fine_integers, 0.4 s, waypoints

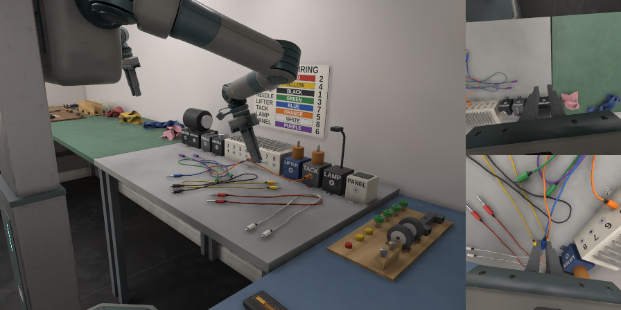R 588 -162 95, 11 -38 -92, 97 26 1, 13. L 454 495 291, 23 1 -97, -8 100 0, 22. Base. Camera -279 -995 460, 64 71 -28, 74 -67 0
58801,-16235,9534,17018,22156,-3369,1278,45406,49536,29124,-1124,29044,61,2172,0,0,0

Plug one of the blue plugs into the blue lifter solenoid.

61669,-21238,9738,4910,26922,-933,661,45388,49535,29129,-1128,29042,64,2172,-1,-1,0
